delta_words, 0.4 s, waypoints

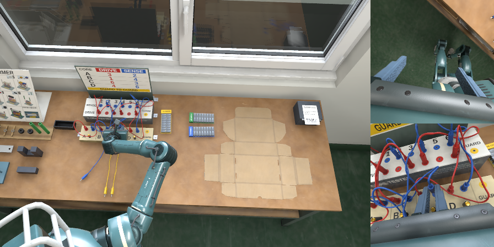R -314 1354 650, 2 67 74, 100 0 -3, 13. L -712 1080 108, 0 100 0, 94 0 34, 110. Base. Camera 2196, 1 89 45, 100 -1 0

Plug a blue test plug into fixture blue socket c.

R right 1 down 26 away 2 close 13 L right 0 B500500500
